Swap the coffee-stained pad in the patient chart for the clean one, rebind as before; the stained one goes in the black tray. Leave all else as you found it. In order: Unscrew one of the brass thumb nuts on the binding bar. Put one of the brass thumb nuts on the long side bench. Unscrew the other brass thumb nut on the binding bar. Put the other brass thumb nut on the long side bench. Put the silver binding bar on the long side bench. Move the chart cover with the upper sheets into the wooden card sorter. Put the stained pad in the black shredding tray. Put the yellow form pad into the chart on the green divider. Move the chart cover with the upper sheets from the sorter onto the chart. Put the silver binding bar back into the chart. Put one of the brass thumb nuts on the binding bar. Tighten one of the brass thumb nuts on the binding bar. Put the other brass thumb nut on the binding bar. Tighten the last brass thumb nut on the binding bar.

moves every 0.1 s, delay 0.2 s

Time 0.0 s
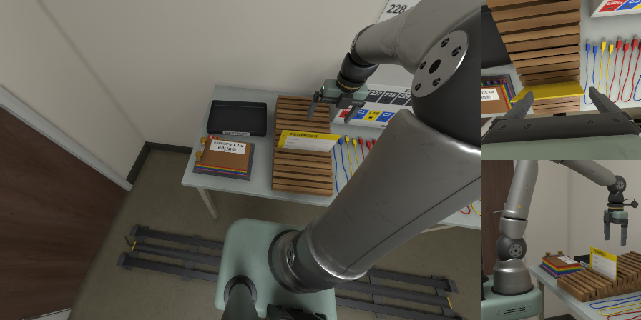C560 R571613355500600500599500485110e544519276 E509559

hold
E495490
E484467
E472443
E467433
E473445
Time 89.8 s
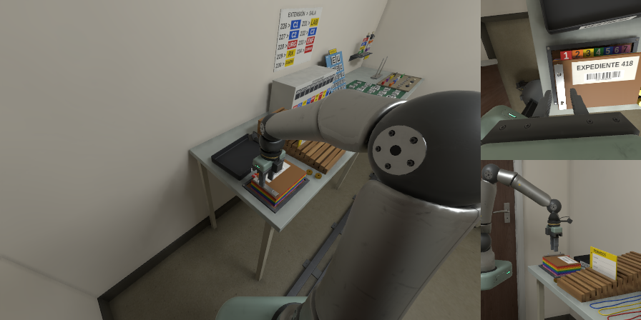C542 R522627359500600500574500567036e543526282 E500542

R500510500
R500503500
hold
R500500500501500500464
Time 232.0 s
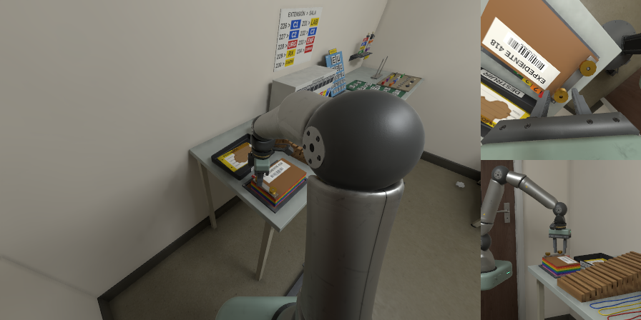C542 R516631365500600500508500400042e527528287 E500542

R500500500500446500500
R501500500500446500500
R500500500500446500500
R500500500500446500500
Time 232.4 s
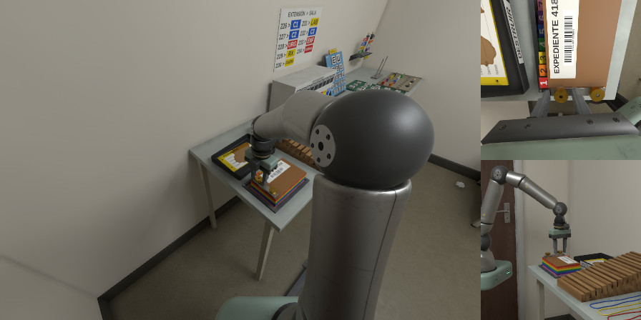C542 R516631365500600500579500439042e530528287 E500542

R500500500500446500500
R500500500500446500500
R500500500500446500500
R500500500500446500500
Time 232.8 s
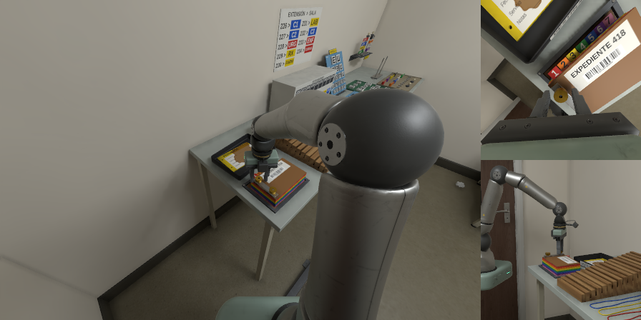C542 R516631365500600500598500518042e532528287 E500542

R500500500500446499500
R500500500500446499500
R500500500500446500500
R500500500500447500500
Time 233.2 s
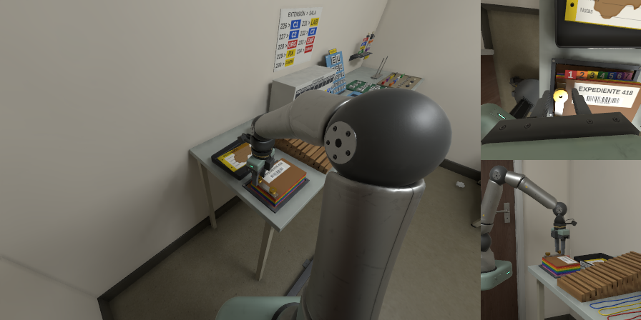C542 R516631365500600500561500579042e534528288 E500542

R500500500500446500500
R500500500500446500500
R500500500500446500500
R500500500500446500500
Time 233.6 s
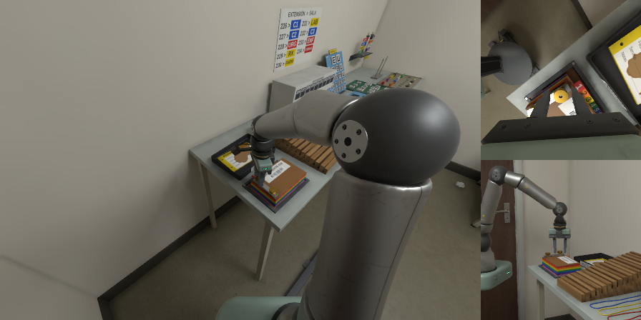C542 R516631365500600500472500596042e536528288 E500542

R500500500500447500500
R500500500500451500500
R500501500500458500500
R500501500500473500500
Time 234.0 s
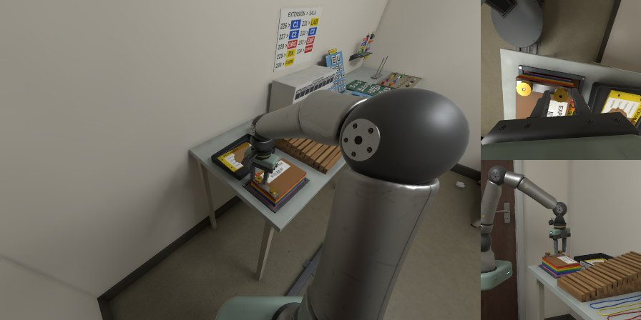C542 R516630365500600500411500545042e539528289 E500542

R500501500500487500500
R500500500500495500500
R500500500
hold
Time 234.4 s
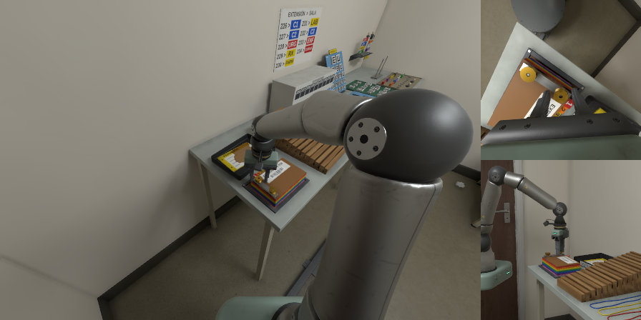C542 R516631365500600500401500511042e541529290 E500542

hold
R500500500500500500460
R500500500500500500460
R500500500500500500460
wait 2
R500500500500500500473
hold
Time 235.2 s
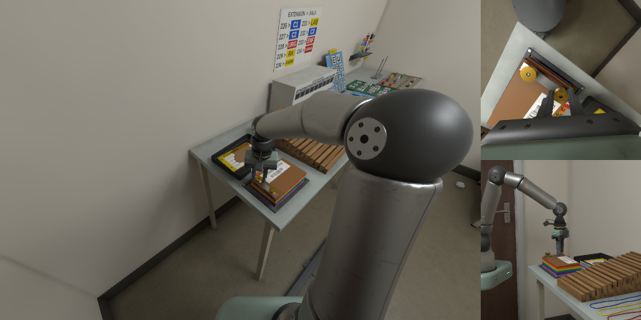C542 R516631365500600500401500511027e541529289 E500542

hold
R500500500500504500500
R500500500500512500500
R500500500500524500500
R500500500500538500500
R500500500500548500500
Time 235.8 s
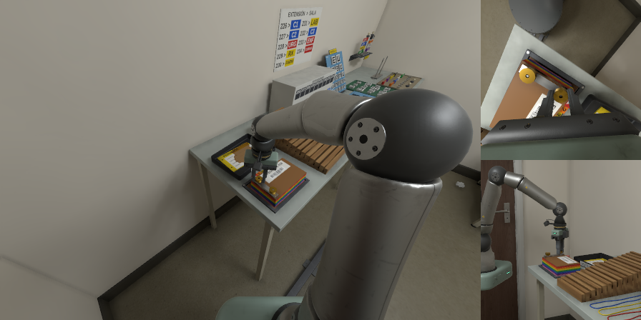C542 R516631365500600500402500519027e540529289 E500542

R500500500500552500500
R500500500500553500500
R500500500500554500500
R499500500500554500500
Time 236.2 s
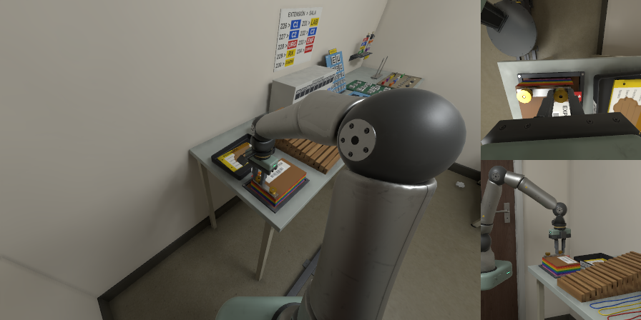C542 R516631365500600500436500577027e538528289 E500542

R499500500500554500500
R499500500500554500500
R500500501500554500500
R500500501500554500500
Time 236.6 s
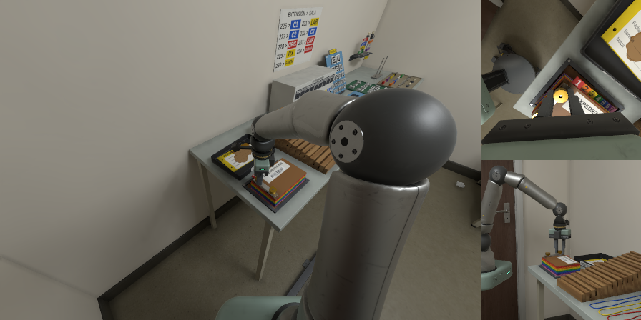C542 R516631365500600500504500600027e535528288 E500542

R500499501500554500500
R500499501500554500500
R500499501500554500500
R500499501500554500500
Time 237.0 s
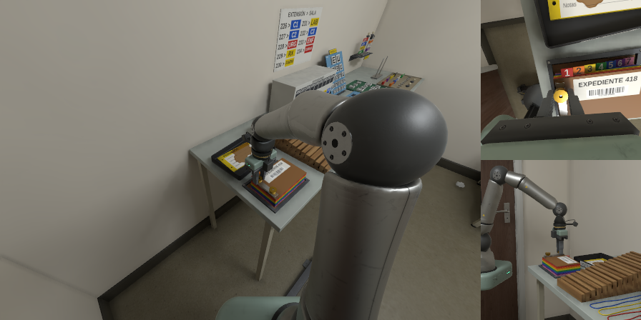C542 R516631365500600500583500556027e533528288 E500542

R500499501500554500500
R500499500500554500500
R500499500500555500500
R500499500500555500500
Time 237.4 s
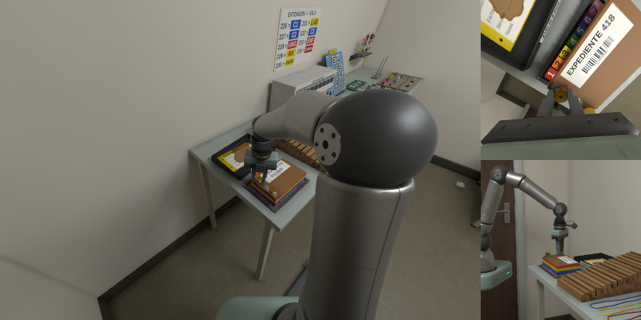C542 R516631365500600500597500476027e531528288 E500542

R501499500500554500500
R501499500500554500500
R501499500500554500500
R501499500500554500500
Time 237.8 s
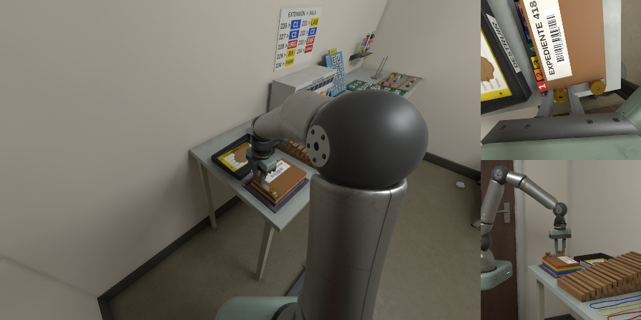C542 R516631365500600500547500412027e528528287 E500542

R501499500500554500500
R501499500500551500500
R501499500500546500500
R501499499500535500500
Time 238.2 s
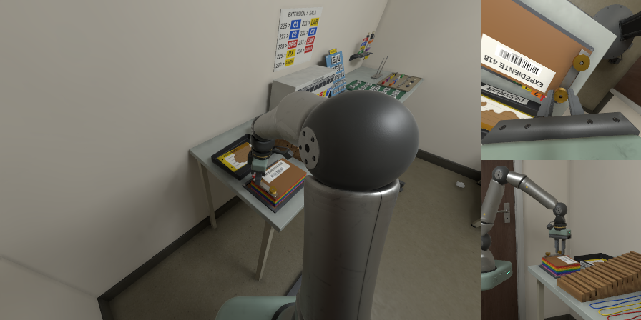C542 R516631365500600500477500403027e526528287 E500542

R500499499500520500500
R500499500500509500515
R500499500
hold
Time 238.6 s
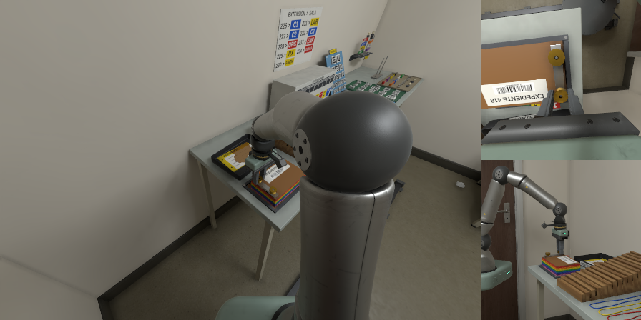C542 R516631365500600500424500435027e525528286 E500542

hold
R500500500500496500500
R500500500500489500500
R500500500500476500500
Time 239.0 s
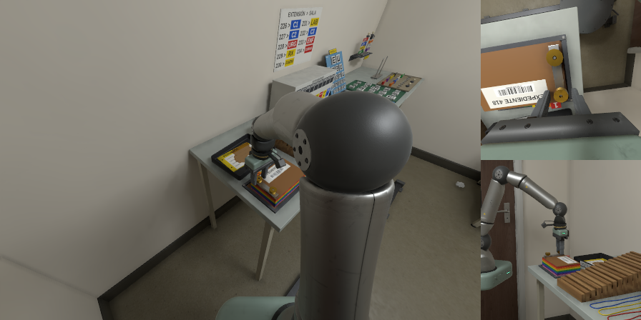C542 R516631365500600500422500437042e525528286 E500542

R500500500500462500500
R500500500500452499500
R500500500500448500500
R500500500500447500500
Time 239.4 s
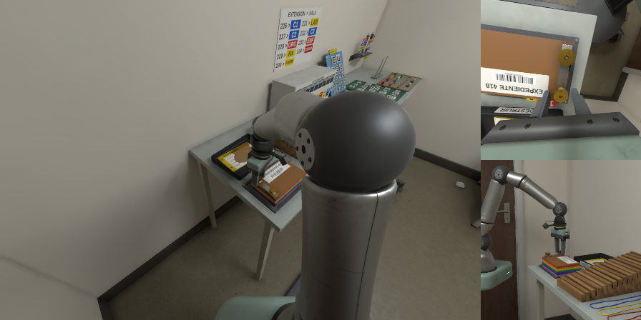C542 R516631365500600500450500414042e526528287 E500542

R500500500500446500500
R500500500500446500500
R500500500500446500500
R500500500500446500500
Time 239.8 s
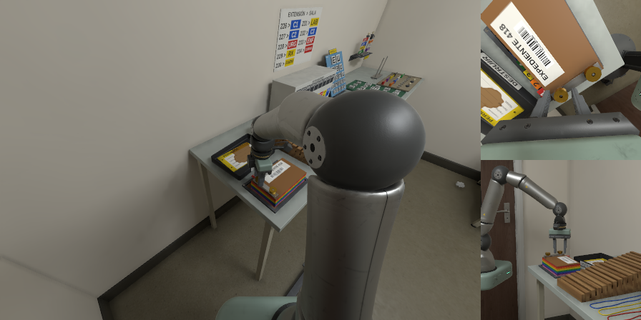C542 R516631365500600500529500404042e528528287 E500542

R500500500500446500500
R500500500500446500500
R500500500500446500500
R500500500500446500500
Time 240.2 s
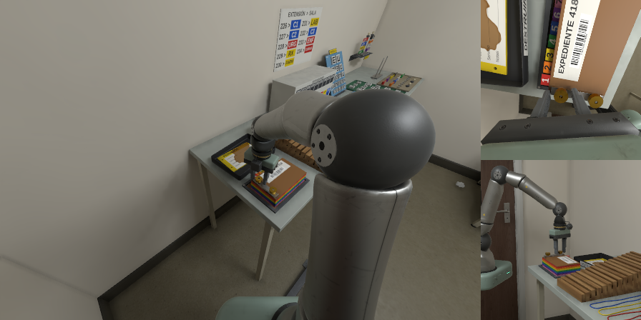C542 R516631365500600500585500447042e530528287 E500542

R500500500500446499500
R500500500500446499500
R500500500500446500500
R500500500500446500500
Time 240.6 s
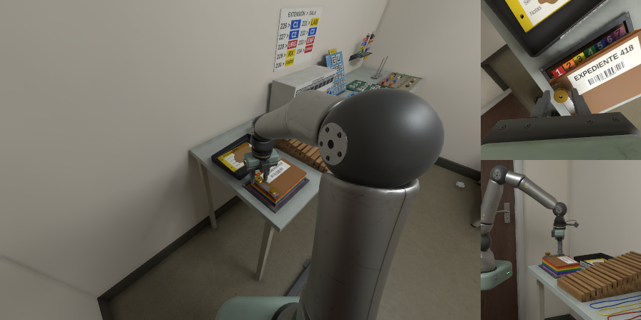C542 R516631365500600500593500538042e532528288 E500542

R500500500500446500500
R500500500499446500500
R500500500500446500500
R500500500500446500500
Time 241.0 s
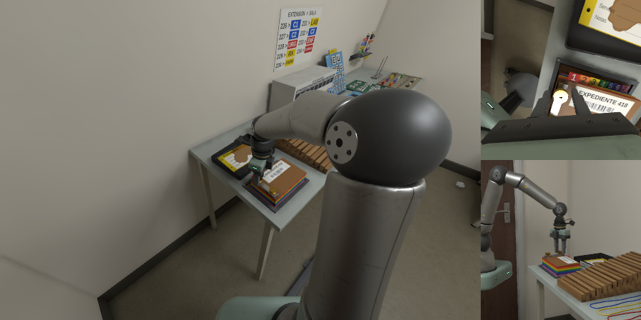C542 R516631365500600500534500594042e535528288 E500542

R500500500500446500500
R500500500500446500500
R500500500500446500500
R500500500500449500500
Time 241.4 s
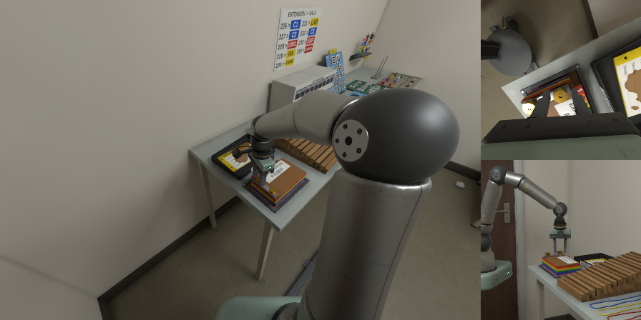C542 R516631365500600500453500588042e537528289 E500542

R500500500500454500500
R500500499500465500500
R500501500500480500500
R500501500500491500500
